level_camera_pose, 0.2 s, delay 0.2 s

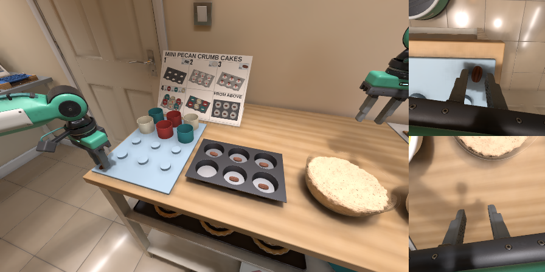R 472 241 390, 0 100 0, -95 0 30, 36. L -331 384 353, 0 100 -1, -89 0 45, 27. Base. Head -1 38. Camera 1254, 0 62 79, 100 0 0
R618560348500600500405500530036 L417596338500600499411500545027 B500500500 E500500

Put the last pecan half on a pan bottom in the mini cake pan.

L417598338500600499411500545027
